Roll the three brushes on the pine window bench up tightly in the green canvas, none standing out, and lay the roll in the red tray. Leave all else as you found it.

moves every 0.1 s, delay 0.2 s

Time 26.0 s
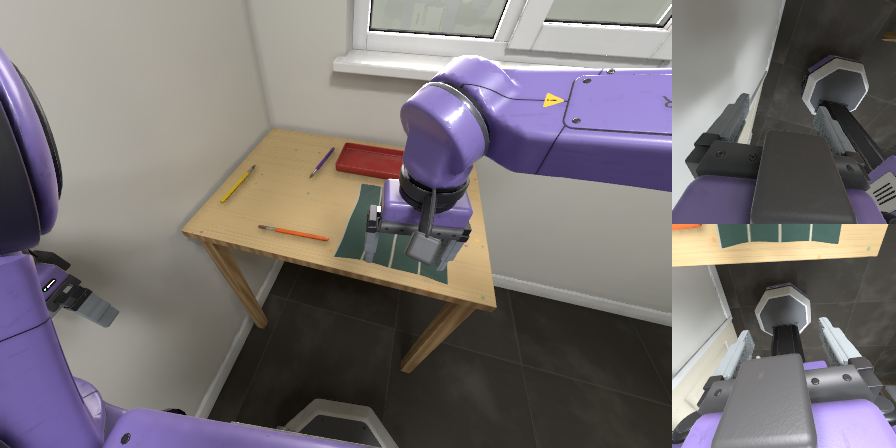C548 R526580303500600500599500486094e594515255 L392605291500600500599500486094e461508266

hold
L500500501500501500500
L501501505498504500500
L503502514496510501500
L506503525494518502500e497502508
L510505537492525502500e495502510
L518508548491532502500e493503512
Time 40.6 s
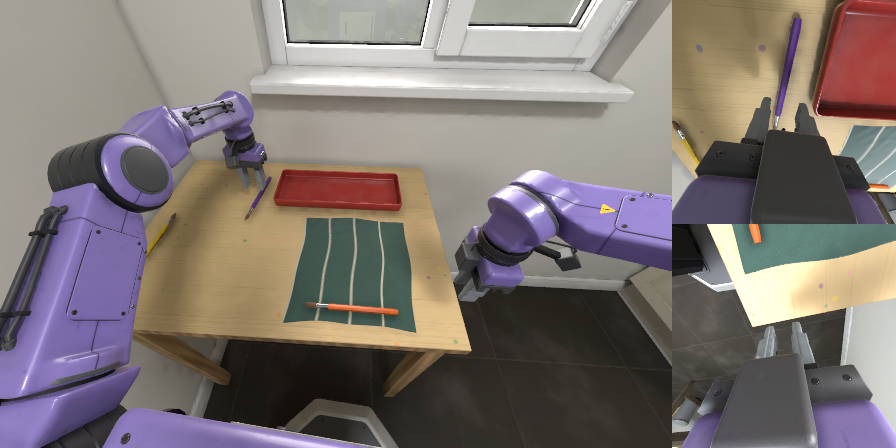C549 R561610304500600500510500600024e618532246 L441621392500600500598500481037e434547311

hold
L499508501
L499517501500501500500
L499522501
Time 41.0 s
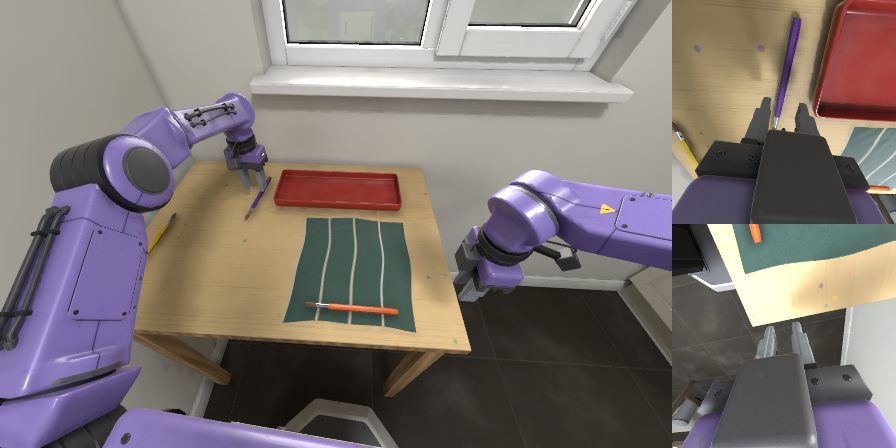C548 R561610304500600500510500600024e618532247 L441621393500600500598500481037e434548311

L499520501500502500500
L500518500
L500516499
L500512499
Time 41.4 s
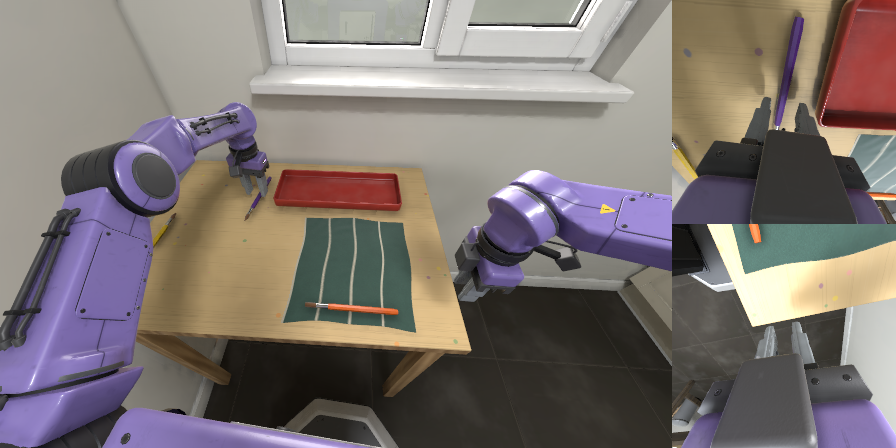C549 R561610304500600500510500600024e618532246 L441629393500600500598500480037e434551312

L500507500
hold
hold
hold
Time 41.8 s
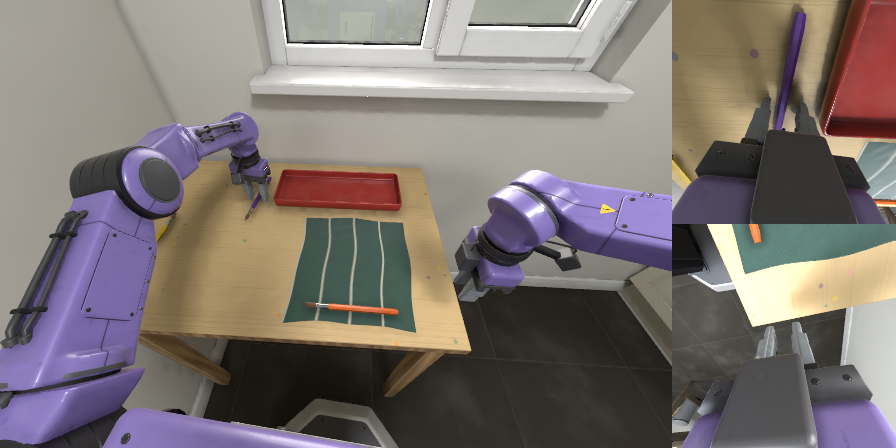C549 R561610304500600500510500600024e618532247 L441632393500600500598500479037e434553313

L500500500500500500463
hold
hold
hold
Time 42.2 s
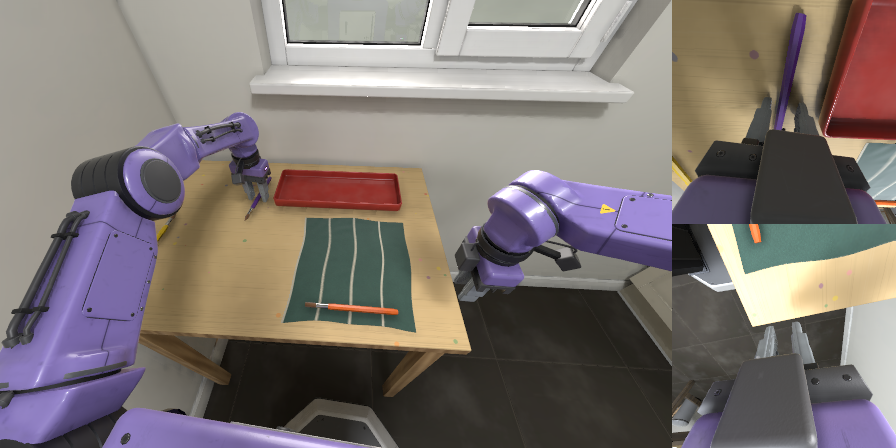C548 R561610304500600500510500600024e617532247 L441632393500600500598500479012e434553313

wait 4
L500489500
L500478499500502500500
L501464498500507500500
L504459494500513500500
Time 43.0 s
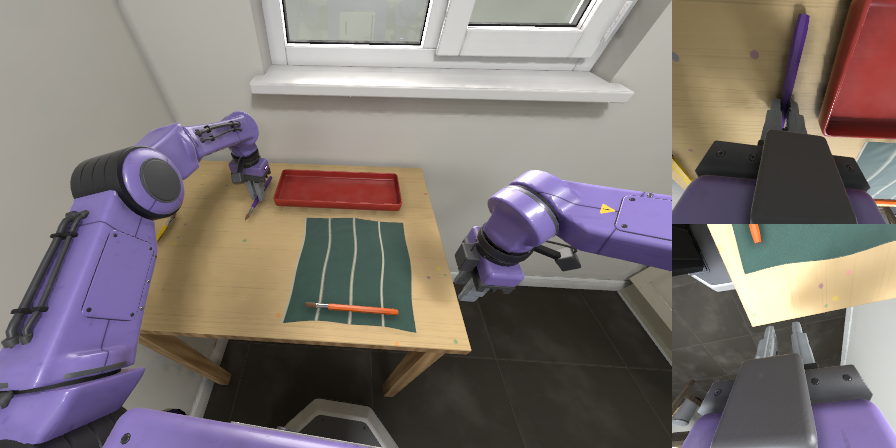C549 R561610304500600500510500600024e618532246 L441629393500600500598500479012e434551312

L513462485500518500500
L522473474499520500500
L531485463499520500500
L537493456499520500500
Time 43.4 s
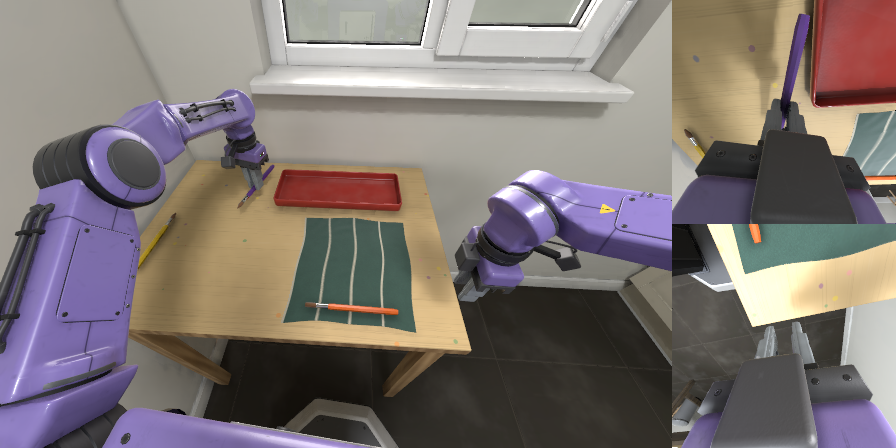C549 R561610304500600500510500600024e618532247 L445616389500600501592500461012e433541308

L540498452499521500500
L541499451499521500500
L541499450499521500500e500474477
L541499450499520500500
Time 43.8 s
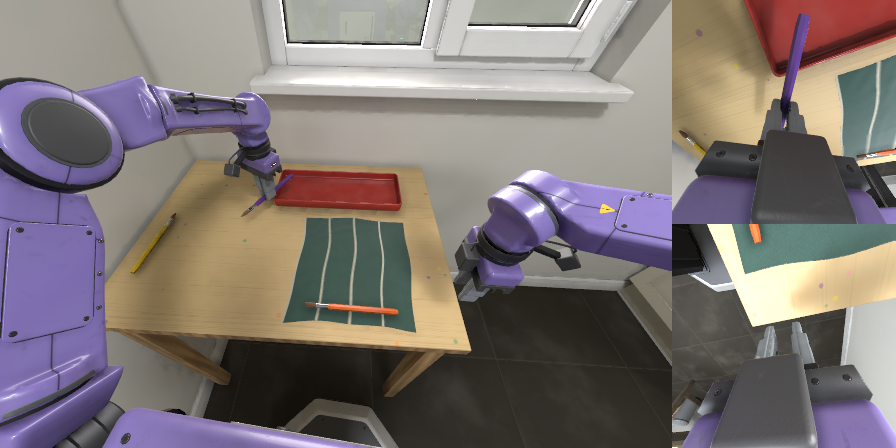C548 R561610304500600500510500600024e617532247 L458615373500600500579500439012e434527299

L542499451500520499500
L542500451500521499500
L542500451499521500500
L541500451499521500500
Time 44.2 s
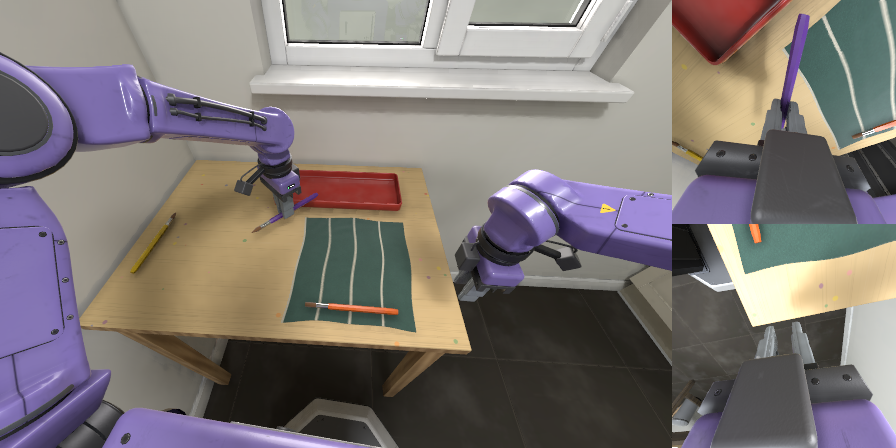C548 R561609304500600500510500600024e617532247 L474614353500600501559501419012e435519291

L541499451499520500500
L541499451499520500500
L541500450499521500500
L542500450499521499500
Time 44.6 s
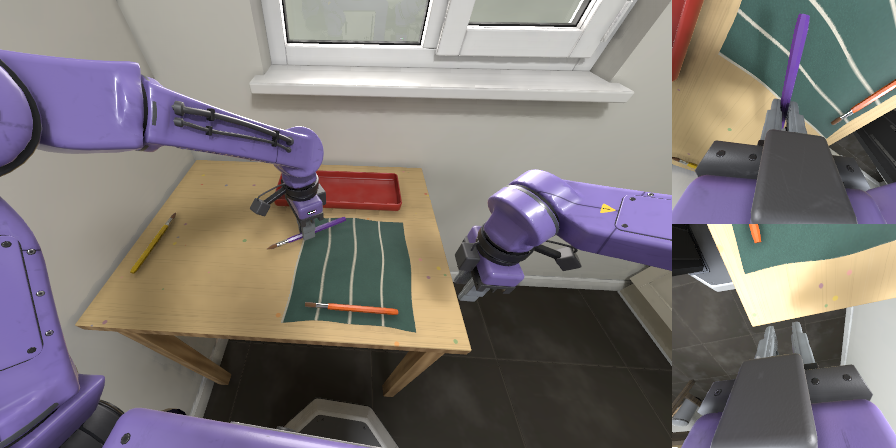C548 R561609304500600500510500600024e617532247 L487614338499600500540501408012e439515285

L541500451500521499500
L540502453500520499500
L535510459499520500500
L528519467499520500500
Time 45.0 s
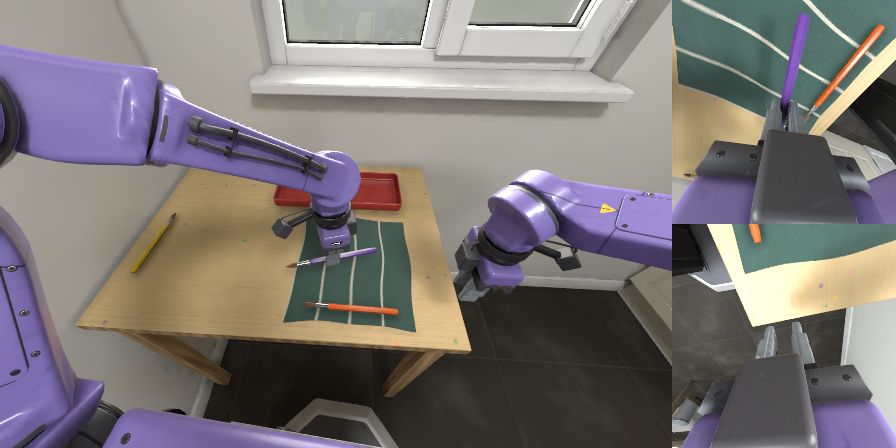C548 R561609304500600500510500600024e617532247 L501614321500600501516501401012e444512281

L517527480499517500500
L508528490500513499500
L502520497500508499500
hold
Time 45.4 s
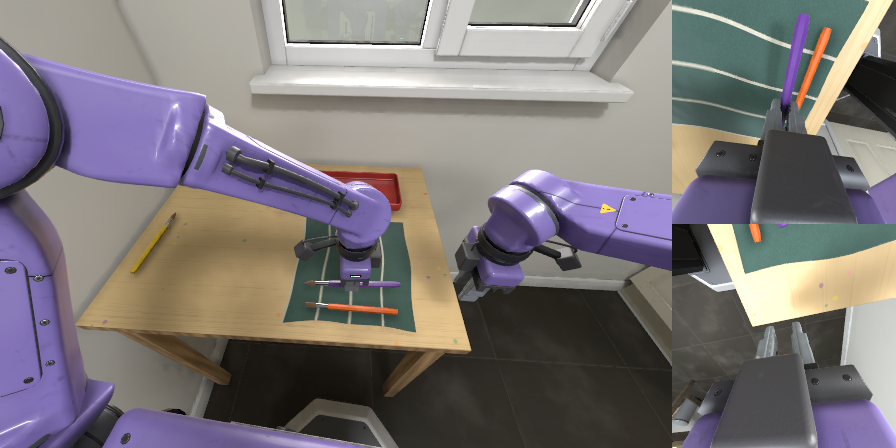C548 R561609304500600500510500600024e617532247 L509622312499600500494500400012e450514283

L500502500
hold
hold
L500507500e501504506
L500514500
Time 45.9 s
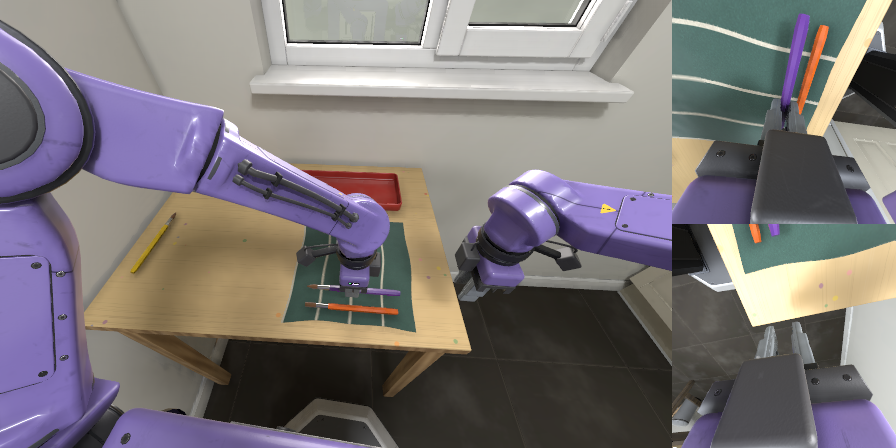C548 R561609304500600500510500600024e617532247 L509624312500600500491500400012e450515285

L500519500
L500518500
L500512500
L500507500500500500510
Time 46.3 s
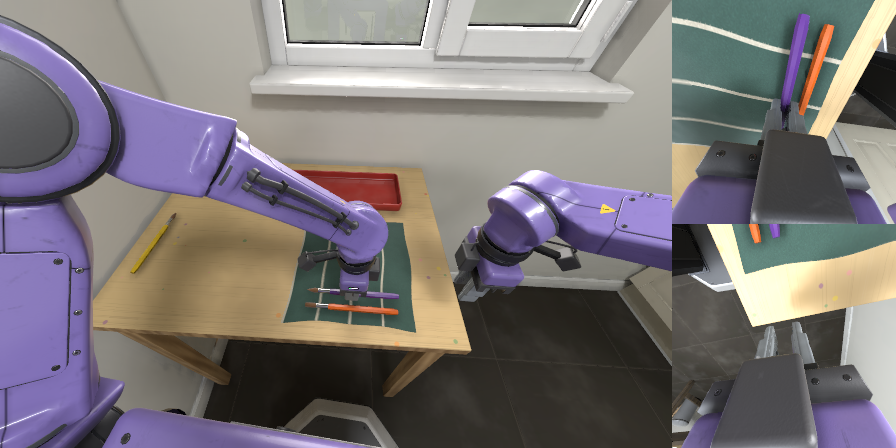C549 R561610304500600500510500600024e617532246 L509630312500600500491500400012e453518287

L500503500500500500507
hold
hold
hold
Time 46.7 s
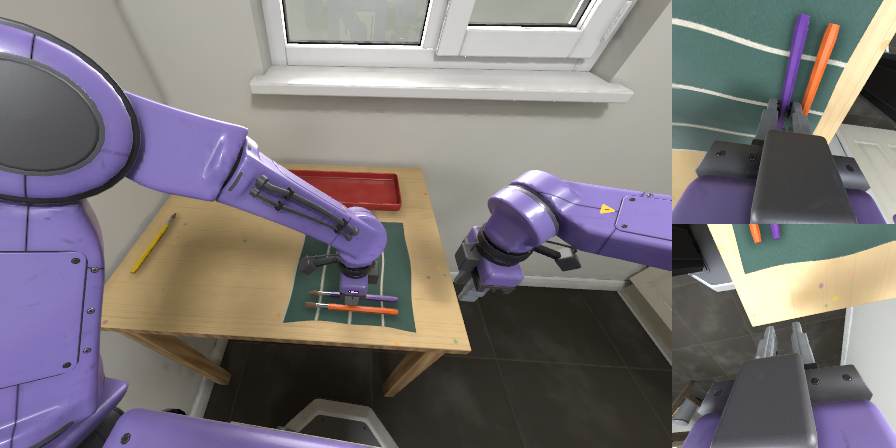C548 R561610304500600500510500600024e617532247 L509632312500600500491500400019e454518288

hold
hold
hold
hold
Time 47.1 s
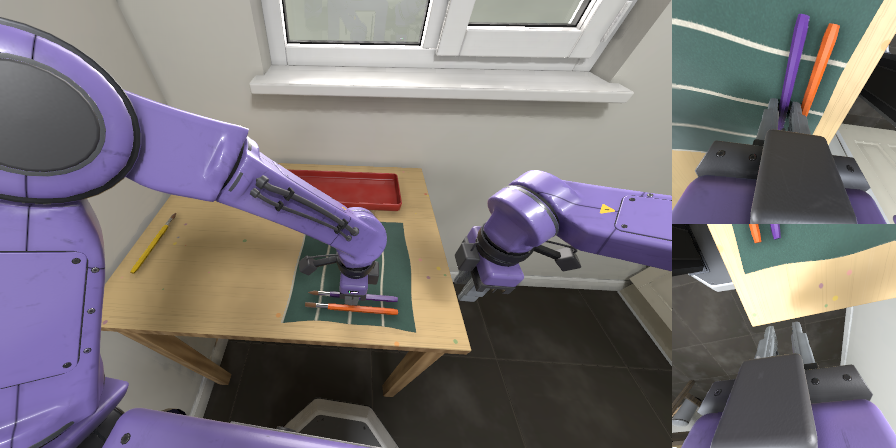C548 R561610304500600500510500600024e617532247 L509632312500600500491500400019e454518288

hold
hold
hold
L500497500
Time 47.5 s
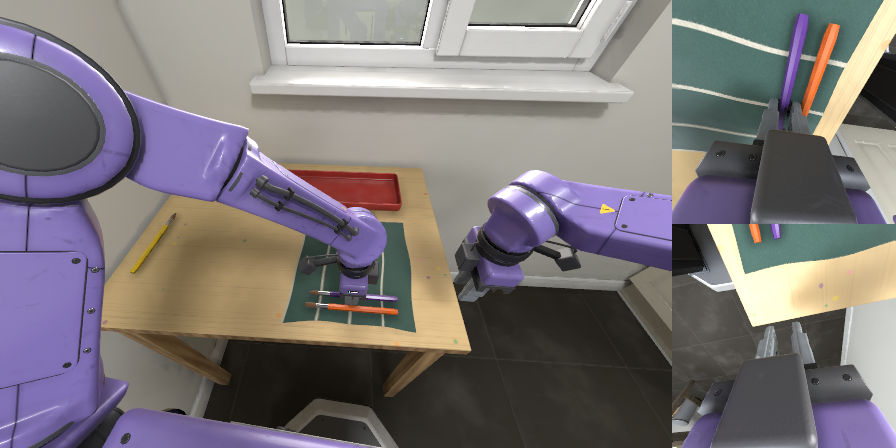C548 R561610304500600500510500600024e617532247 L509632312500600500491500400019e454518288

L500487500500498500500
L498475501500496500517
L491468507501492500500
L483468514501489501500
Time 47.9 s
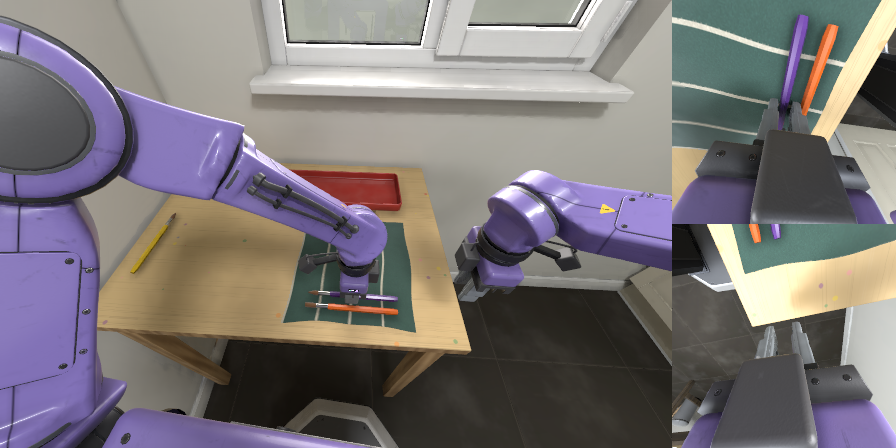C549 R561610304500600500510500600024e617532246 L509628312500600500493500400035e452517286

L472477525501484501500
L463487533501480501500
L455495539501479501500
L451498542501479501500
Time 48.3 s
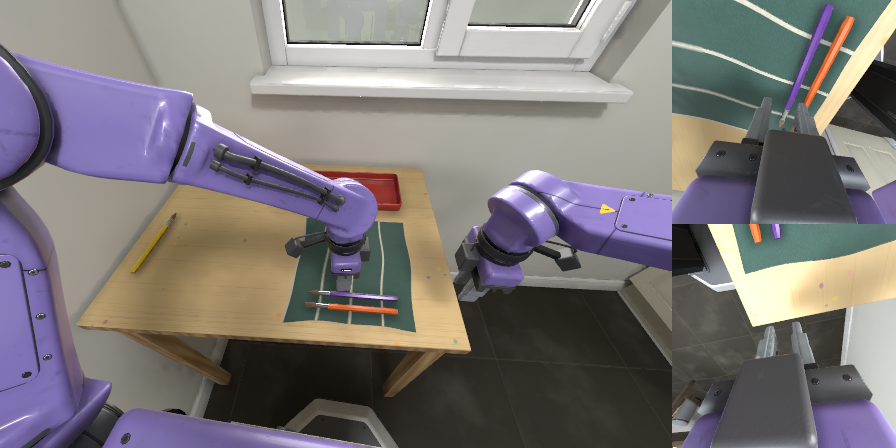C548 R561610304500600500510500600024e617532247 L500619320499600501511501401036e444513283

L448499543501479502500
L447500543501480502500
L445501541501480502500
L444501538501480501500
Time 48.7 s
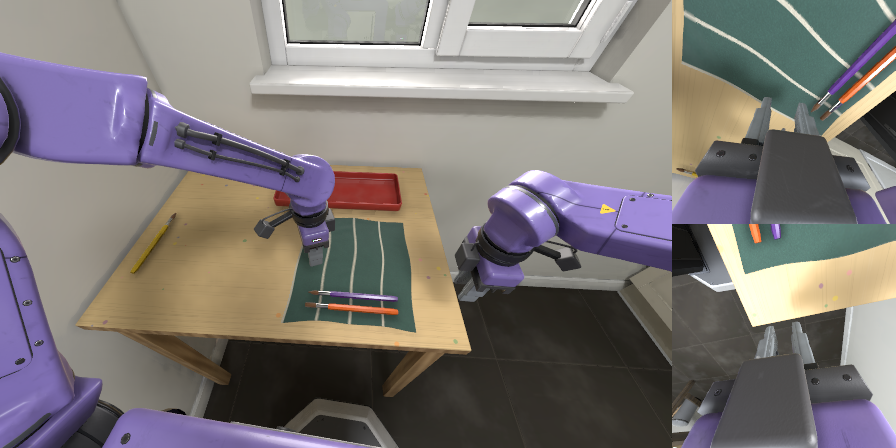C548 R561610304500600500510500600024e618532247 L483619334498600502535502407036e438514284

L440500533502479501500e479505504
L438500528502479502500e478504501
L435500523502479502500
L434500519501480502500
